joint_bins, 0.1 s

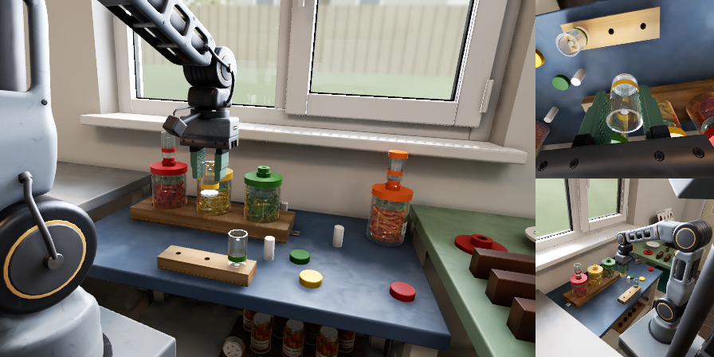R joints 2 -4 120 0 64 -13, 390 -16 180, -1 -1 -100, -19 98 -1, 33. Torso joints 404. Base. Camera -116 -356 338, 88 38 -27, 41 -91 5

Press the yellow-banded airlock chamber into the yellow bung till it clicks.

122 138 111 128 135 134 54 128 128 128 128
